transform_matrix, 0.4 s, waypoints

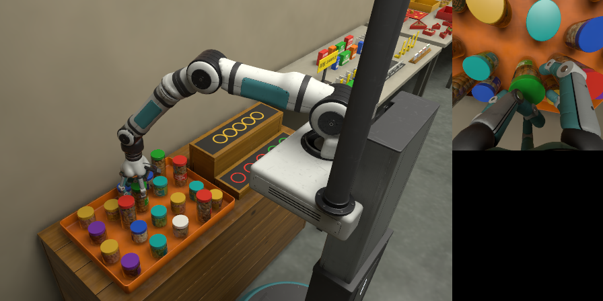R 667 212 126, 0 0 -100, 63 78 0, 63, tips 0 28 100, 43 -14 147, 27 36 147, -27 36 147, -43 -14 147. Base. Camera -261 839 1141, 50 -62 -61, -76 -65 4
matrix: -0.776 0.631 0.003 0.667 0.631 0.776 -0.001 0.212 -0.003 0.001 -1.000 0.126; gripper: 0.063; thumb: 0.000 0.028 0.100; index: 0.043 -0.014 0.147; middle: 0.027 0.036 0.147; ring: -0.027 0.036 0.147; little: -0.043 -0.014 0.147
base: 0.000 0.000 0.000

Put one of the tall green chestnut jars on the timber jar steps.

gripper: 0.050; index: 0.030 -0.009 0.147; middle: 0.021 0.028 0.147; ring: -0.021 0.029 0.147; little: -0.030 -0.009 0.147
